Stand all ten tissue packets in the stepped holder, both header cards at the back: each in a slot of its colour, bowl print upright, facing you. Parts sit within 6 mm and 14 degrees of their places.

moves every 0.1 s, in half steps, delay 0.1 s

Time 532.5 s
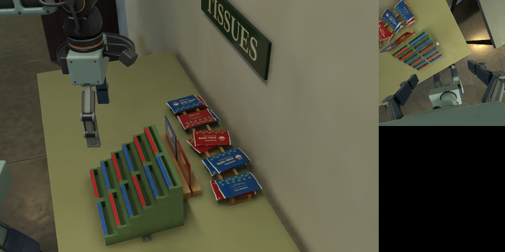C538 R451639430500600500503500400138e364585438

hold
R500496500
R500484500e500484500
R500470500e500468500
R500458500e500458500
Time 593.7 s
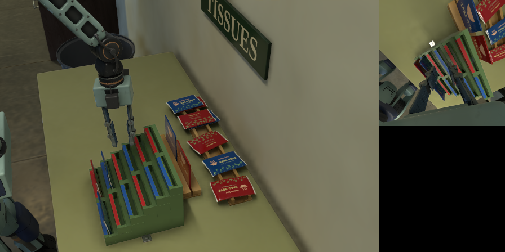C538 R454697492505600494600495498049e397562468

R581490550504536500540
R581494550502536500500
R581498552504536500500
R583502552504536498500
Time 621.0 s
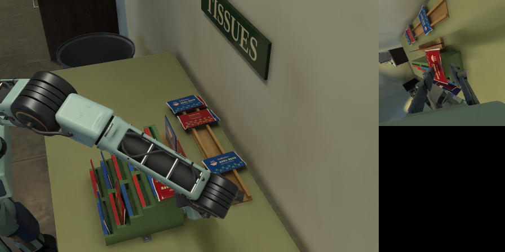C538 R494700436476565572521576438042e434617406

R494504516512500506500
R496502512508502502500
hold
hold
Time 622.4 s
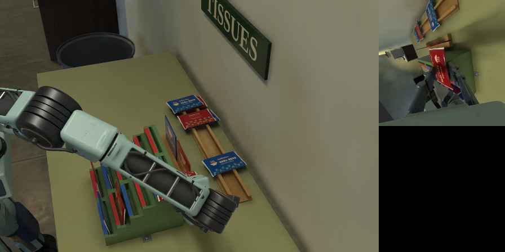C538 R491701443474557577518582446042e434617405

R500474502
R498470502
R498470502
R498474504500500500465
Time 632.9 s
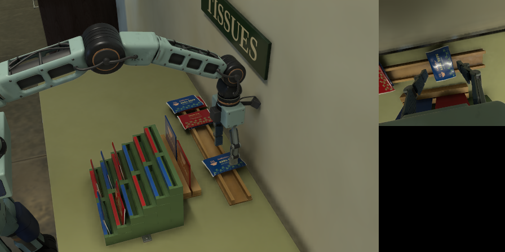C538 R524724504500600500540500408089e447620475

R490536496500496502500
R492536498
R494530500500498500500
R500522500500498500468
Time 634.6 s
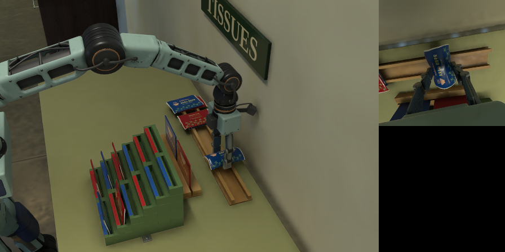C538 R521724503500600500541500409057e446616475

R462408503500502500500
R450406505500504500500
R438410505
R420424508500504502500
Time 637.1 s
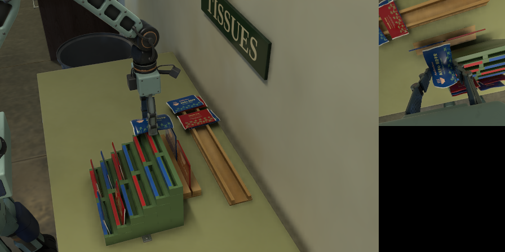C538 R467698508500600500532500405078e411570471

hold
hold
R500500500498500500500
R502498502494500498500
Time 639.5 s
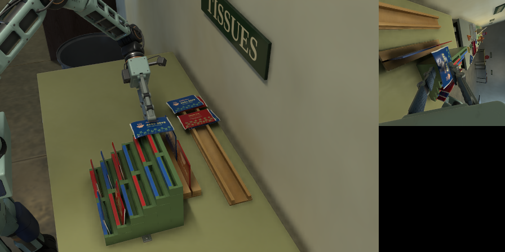C538 R466701517526557422518418446042e406602521

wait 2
R500504488
R500508478
R502508476
R504502480
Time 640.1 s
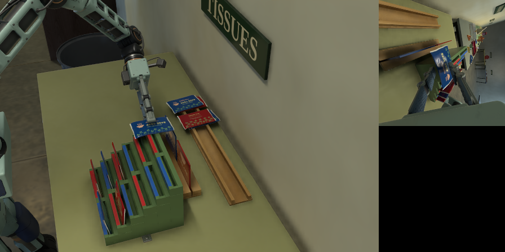C538 R466702514526557422518418446042e406601520

R504492488
R502482494
R500474498
R502468498
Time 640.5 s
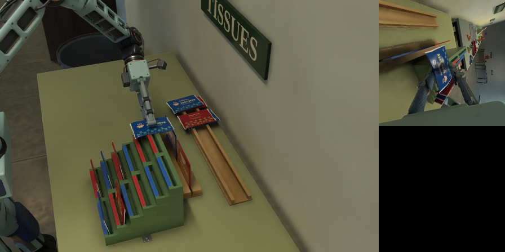C538 R467700512526557422518418446042e405598519

R502470498
R502474496500502500465
R502484496
R502494496
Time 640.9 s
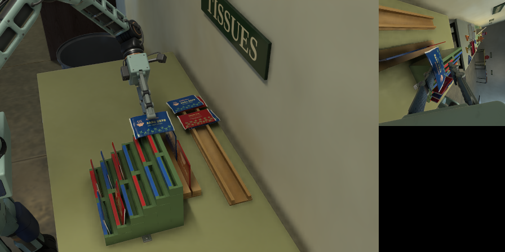C538 R467694512526557422518418445040e405595517

hold
hold
hold
R500498500500500500497
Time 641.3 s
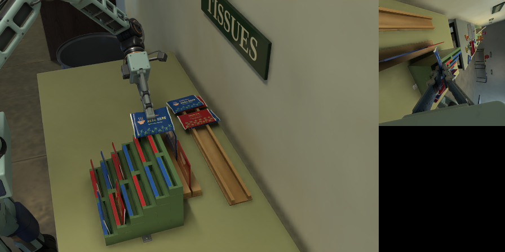C538 R467694511525557422518418446004e405595517

R498488496502500498500
R498480492504502498500
R496478480510508496500
R495482466518514494500
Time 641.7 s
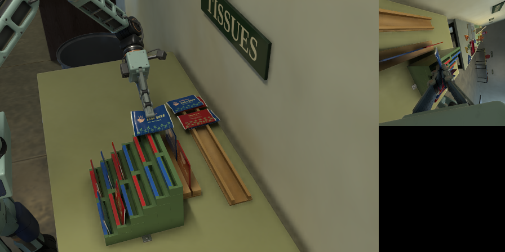C538 R467691510525559423516419443002e403590514

R493486454524520492500
R491488448528522489500
R489490446530522489500
R489492446530522489500
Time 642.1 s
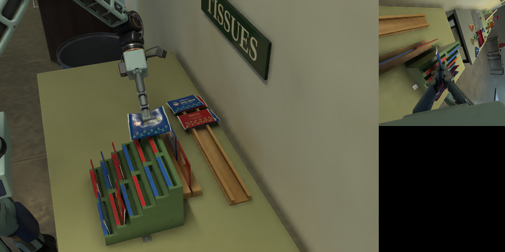C538 R465688500519571432501431428001e401578502

R491494446528524489500
R493496448528524489500
R491496448528524489500
R491496448526524489500
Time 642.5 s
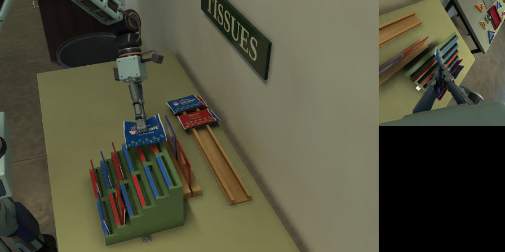C538 R464686488515583446482449416001e397568488

R491498454524528490500
R493498458520532490500
R493498460516532492500
R493498464514534492500
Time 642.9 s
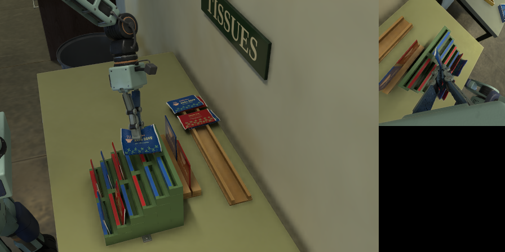C538 R462686478512590458460465415001e394563479

R493498464512534492500
R495498464512534492500
R493498462512536492500
R493498464514534492500
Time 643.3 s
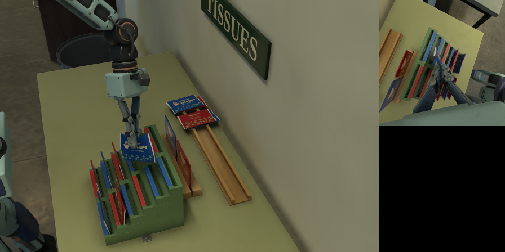C538 R461685470507593464437476426001e392561474

R495498466514534492500
R493500464512534492500
R495502464512534492500
R493508464514534492500
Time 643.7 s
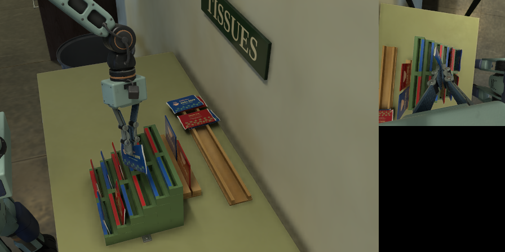C538 R459685462505596472419488443001e390560469

R493526466512532492500
R495540470510528492500
R498546478508522494500
R498542482508518496500
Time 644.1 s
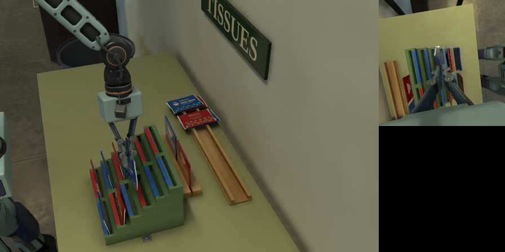C538 R458692455505598480407497463001e393560467

R498532488
R498522494502504498500
R500510500
hold
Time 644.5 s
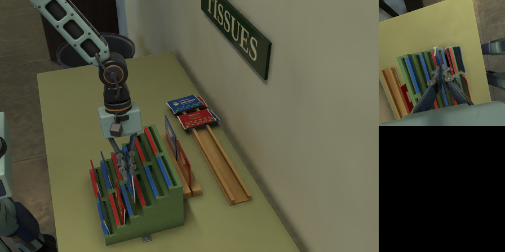C538 R458698453506598482405500469001e397562468

hold
hold
hold
hold
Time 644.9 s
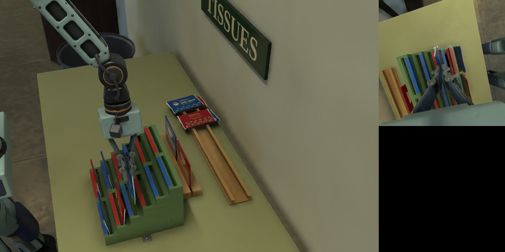C538 R458698453506598482405500469001e397562468

hold
hold
hold
hold
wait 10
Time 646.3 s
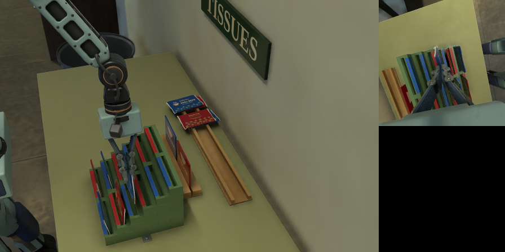C538 R458698453506598482405500469001e397562468

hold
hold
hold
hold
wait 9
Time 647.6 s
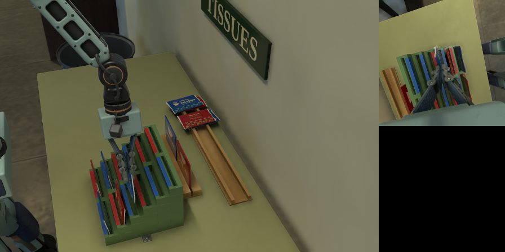C538 R458698453506598482405500469001e397562468

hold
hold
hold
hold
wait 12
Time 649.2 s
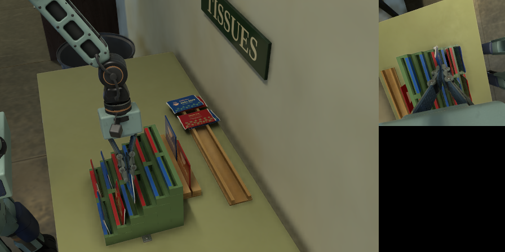C538 R458698453506598482405500469001e397562468

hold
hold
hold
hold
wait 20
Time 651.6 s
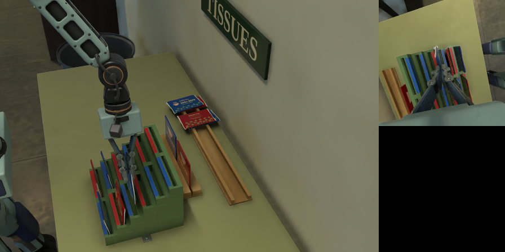C538 R458698453506598482405500469001e397562468

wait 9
R498502500502500500500
R496510502510500504500
R494518502516500506500
R498522500512500504500
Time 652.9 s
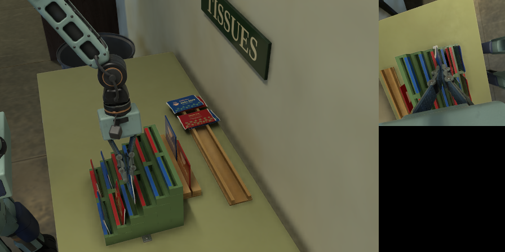C538 R457699453504599487405500469001e399562465

R498524502
R498520506
R498516508
R498506514
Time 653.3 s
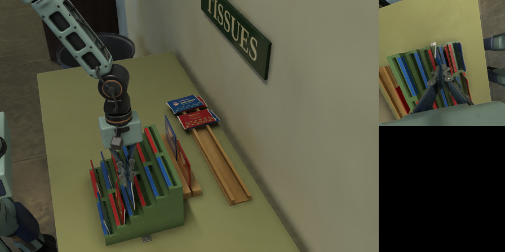C538 R457704454503599490405500469001e402564466

R496502518502500500500
R496504510510500502500
R500508498518500506500
R504512488522498506500
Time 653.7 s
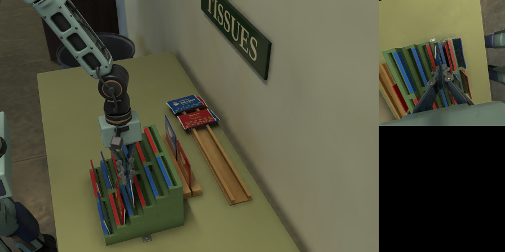C538 R456705456502600495405500469001e404564463

R504516488524498506500
R502518488520500504500
R504518490514504500500
R502516494508508498500
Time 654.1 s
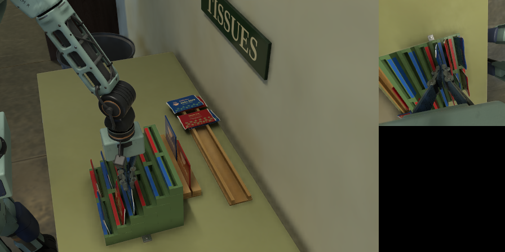C538 R457709454498599510405502469001e409567454

R500512494504512494500
R500506496502512494500
hold
hold
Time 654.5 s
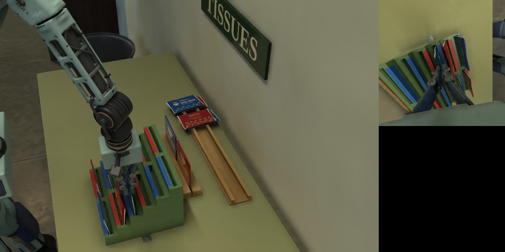C538 R457711452502599513403506476001e409567452

R500500500500502500500
hold
hold
R500500500500500500508
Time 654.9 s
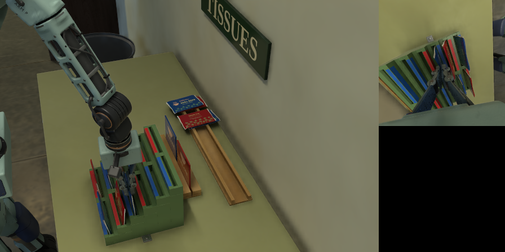C538 R457711452503599514403506477001e409567452

hold
hold
hold
hold
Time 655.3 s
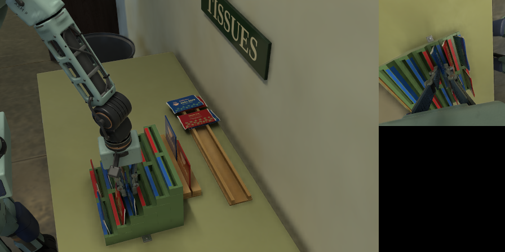C538 R457711452503599514403506477014e409567452

R500494500
R500484500
R500468500
R500450500
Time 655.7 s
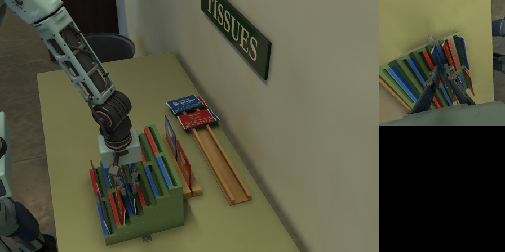C538 R457709452503599514403506477014e406565452

R500438500
R500434500
R500446500
R500466498
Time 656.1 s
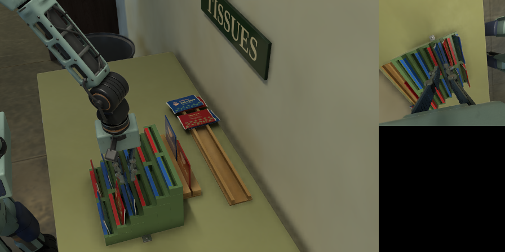C538 R457695453503599513403506477014e395560453

R500482500
hold
hold
hold
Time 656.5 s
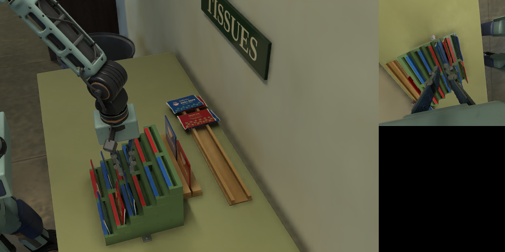C538 R457692452503599513403506477014e394560454

B501502500
B507508500
B515516500
R502500504 B521523500
R502500502 B524527500
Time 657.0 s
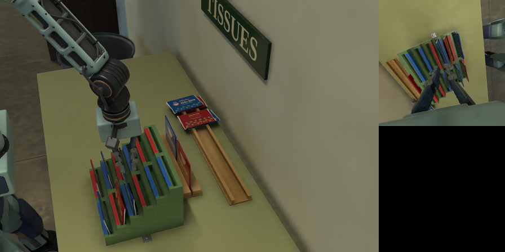C538 R460692458503599514403506477014e397560461

B524526500
B520522500
B513514500
hold
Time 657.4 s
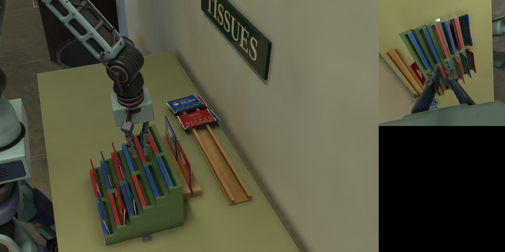C538 R466692472502599513403505477014e402560473

hold
hold
hold
hold
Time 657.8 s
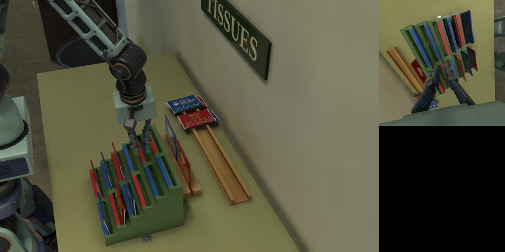C538 R466692472503599514403506477014e402560473

hold
R504500514500494500540
R509502532498486500540
R513504554498476498540
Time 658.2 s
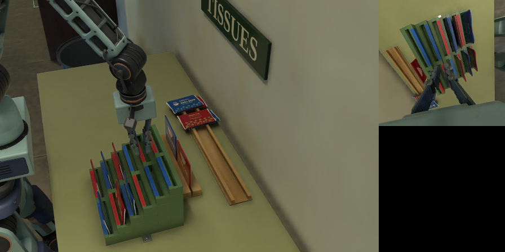C538 R466692474502599514404506474022e403560474

R517504572498468498540
R520502580498464498540
R522504584498462498534
R522504586498460496500
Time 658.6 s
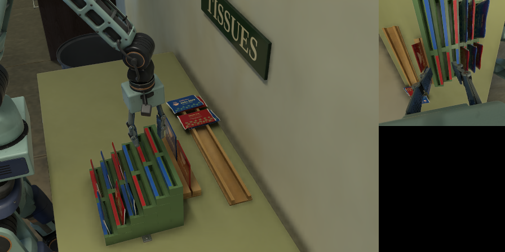C538 R470692490500599512413506451076e407562479

R522504586498462496500
R520504584498462498500
R522504586498462498500
R522504586498462498500
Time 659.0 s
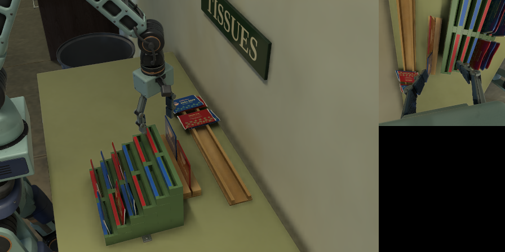C538 R474694508499600509431506428089e413565485

R522506588498460498500
R522512588498462496500
R522520586498464496500
R522526586500462498500
